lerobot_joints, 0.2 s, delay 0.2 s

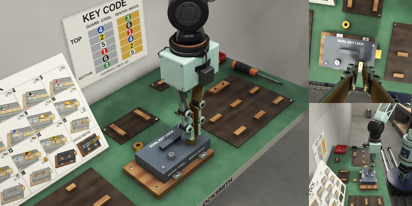R joints -11 38 104 0 38 42, 776 140 104, 0 0 -100, -52 -85 0, 12. Torso joints 89. Base. Camera 619 887 750, 26 -77 -59, -96 -26 -8
{"j1.pos": -10.7, "j2.pos": 37.7, "j3.pos": 104.0, "j4.pos": -0.2, "j5.pos": 38.3, "j6.pos": 42.3, "grip.pos": 7, "t1.pos": 89.3, "forward.pos": 0.0, "left.pos": 0.0, "turn_left.pos": 0.0}

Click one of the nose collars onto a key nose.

{"j1.pos": -10.7, "j2.pos": 38.3, "j3.pos": 104.2, "j4.pos": -0.2, "j5.pos": 37.6, "j6.pos": 42.3, "grip.pos": 7, "t1.pos": 89.3, "forward.pos": 0.1, "left.pos": 0.1, "turn_left.pos": 0.0}
